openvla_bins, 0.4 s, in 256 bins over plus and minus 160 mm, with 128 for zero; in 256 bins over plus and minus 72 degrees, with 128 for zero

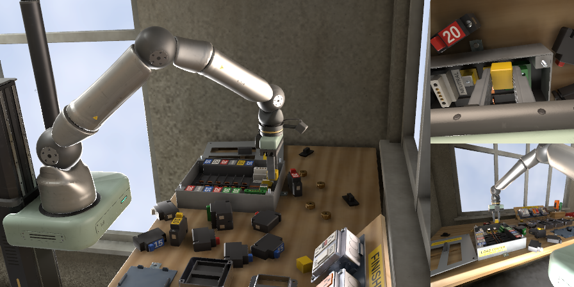R 166 84 1459, 7 93 36, -29 36 -89, 27. Camera 703, -7 -93 -36

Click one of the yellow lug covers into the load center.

112 140 155 128 125 127 0
